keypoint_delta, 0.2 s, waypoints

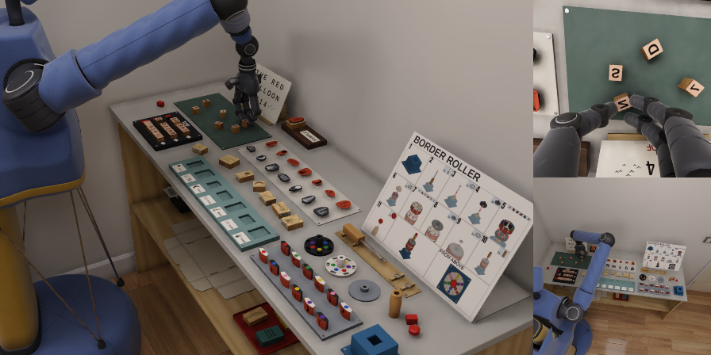R -66 1031 2098, 0 100 0, -50 0 87, 14, tips 0 -19 176, 15 21 178, -15 14 176. Base. Camera 1065, 0 52 85, 100 0 0

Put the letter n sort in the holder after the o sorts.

R499482501494500511507500487t500505498i500492498m500500500 B500500500
